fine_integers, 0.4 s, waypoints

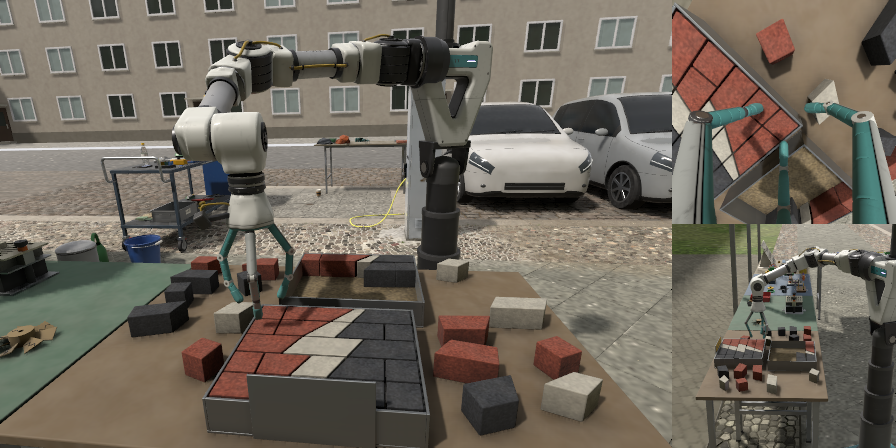R 410 -631 85, 0 1 -100, -99 13 1, 72, tips 0 -43 199, 37 21 199, -37 21 199. Base. Camera 1026 -657 404, -92 26 -28, 28 96 -2
40956,-63070,8528,-20629,23629,203,7237,0,-4280,19939,3690,2068,19897,-3716,2092,19906,0,0,0

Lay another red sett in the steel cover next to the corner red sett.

46133,-73717,6879,-19657,24447,-13,7279,0,-4238,19916,3715,2094,19901,-3755,2075,19885,-14,-2,-1
